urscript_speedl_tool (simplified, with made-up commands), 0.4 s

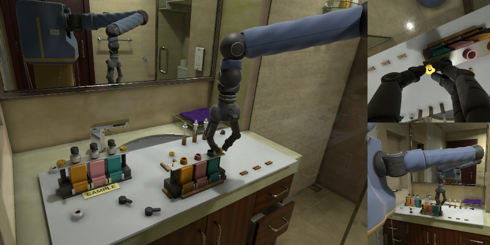R 165 403 802, 0 100 1, -99 0 -16, 11, tips 0 -18 176, 15 16 177, -15 16 178. Base. Camera 1348, 2 37 93, 100 -6 0

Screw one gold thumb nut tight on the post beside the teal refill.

speedl(in_tool([0.002, 0.002, 0.003, 0.00, 0.00, 1.76]), a=5)
rq_move(255)
set_thumb([0.000, -0.007, 0.005])
set_index([0.000, 0.003, 0.001])
set_middle([0.000, 0.006, 0.003])
set_base([0.000, 0.000, 0.000])
